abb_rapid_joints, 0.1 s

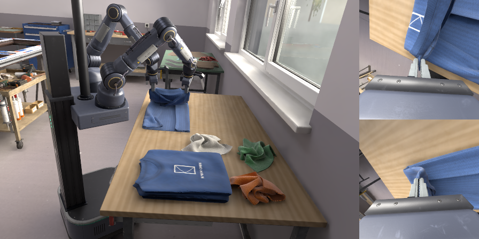R joints 8 40 12 91 -16 38 59, 562 -153 937, 21 31 -93, -71 -60 -36, 3. L joints -58 50 -15 103 -31 52 48, 386 -28 936, 22 31 -93, -31 -88 -36, 7. Torso joints 541. Base. Camera -364 -1374 1421, 54 74 -41, 82 -56 7
T_ROB_R: MoveAbsJ [8.4,40.4,12.5,90.8,-15.9,38.1,58.5], vmax, fine, tool0;
T_ROB_R: g_MoveTo 2.6;
T_ROB_L: MoveAbsJ [-58.1,50.1,-14.8,102.5,-30.7,52.2,47.6], vmax, fine, tool0;
T_ROB_L: g_MoveTo 6.9;
Set_torso [540.7];
Set_base [0.0,0.0,0.0];

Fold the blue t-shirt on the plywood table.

T_ROB_R: MoveAbsJ [8.4,40.5,12.4,90.7,-16.0,38.1,58.6], vmax, fine, tool0;
T_ROB_R: g_MoveTo 0.0;
T_ROB_L: MoveAbsJ [-58.0,50.1,-14.7,102.5,-30.7,52.3,47.5], vmax, fine, tool0;
T_ROB_L: g_MoveTo 7.0;
Set_base [-35.6,-49.7,0.0];
